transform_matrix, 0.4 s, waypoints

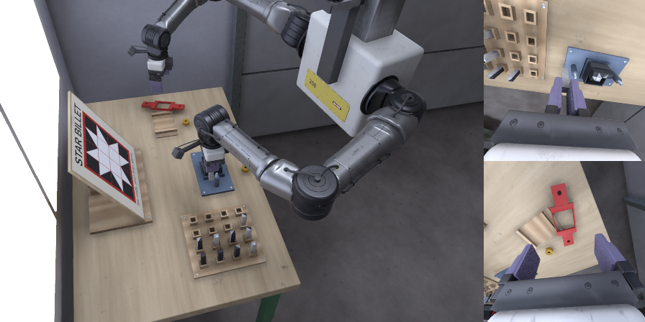R 465 -452 139, 0 0 -100, -60 -80 0, 94. L 499 12 155, 0 0 -100, -25 -97 0, 12. Camera 862 683 1034, -38 -55 -75, -86 51 7
right matrix: 0.800 -0.600 0.001 0.465 -0.600 -0.800 -0.002 -0.452 0.002 0.001 -1.000 0.139; gripper: 0.094
left matrix: 0.968 -0.251 0.001 0.499 -0.251 -0.968 0.004 0.012 0.000 -0.004 -1.000 0.155; gripper: 0.012

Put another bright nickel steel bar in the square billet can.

right matrix: 0.800 -0.600 0.002 0.465 -0.600 -0.800 -0.001 -0.452 0.002 0.000 -1.000 0.139
left matrix: 0.968 -0.252 -0.001 0.451 -0.252 -0.968 0.002 -0.087 -0.001 -0.001 -1.000 0.145; gripper: 0.009
